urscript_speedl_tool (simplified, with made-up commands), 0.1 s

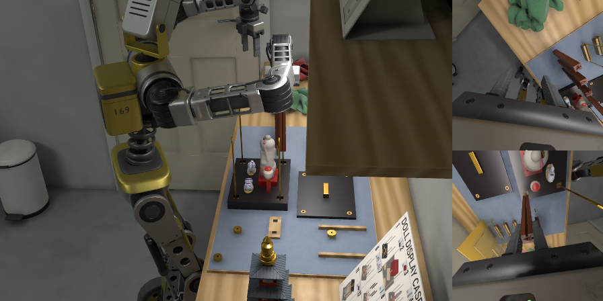R 126 905 1694, 2 99 14, -99 0 13, 19. L 38 882 2062, 0 100 0, 57 0 -82, 57. Base. Camera 1186, -3 54 84, 100 6 0

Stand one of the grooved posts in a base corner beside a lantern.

right: speedl(in_tool([0.018, 0.001, 0.131, 0.00, 0.00, 0.00]), a=5)
right: rq_move(252)
left: speedl(in_tool([0.000, 0.000, 0.000, 0.00, 0.00, 0.00]), a=5)
left: rq_move(122)
set_base([0.000, 0.000, 0.00])
